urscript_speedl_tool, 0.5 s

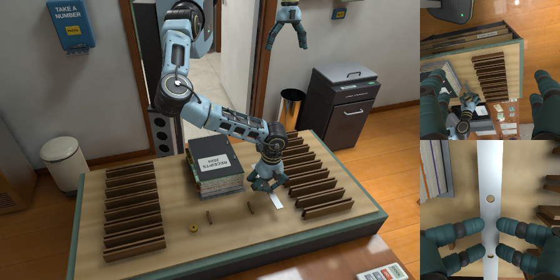R 176 718 595, 0 100 0, 95 0 30, 11, tips 19 -13 108, 19 14 108, -19 14 108, -19 -13 108. L 274 396 998, 1 97 -23, 100 0 6, 112, tips 19 66 131, 19 -66 131, -19 -66 131, -19 66 131. Base. Camera 768, -1 65 76, 100 2 0

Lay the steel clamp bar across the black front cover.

speedl(in_tool([0.001, 0.001, -0.142, 0.00, 0.00, 0.00]), a=5) # right
rq_move(255) # right
set_thumb([0.000, 0.004, -0.002]) # right
set_index([0.000, -0.007, -0.005]) # right
set_middle([0.000, -0.004, -0.003]) # right
set_ring([0.000, 0.006, -0.004]) # right
speedl(in_tool([0.000, 0.000, 0.000, 0.00, 0.00, 0.00]), a=5) # left
rq_move(0) # left
set_thumb([0.000, 0.000, 0.000]) # left
set_index([0.000, 0.000, 0.000]) # left
set_middle([0.000, 0.000, 0.000]) # left
set_ring([0.000, 0.000, 0.000]) # left
set_base([0.000, 0.000, 0.000])
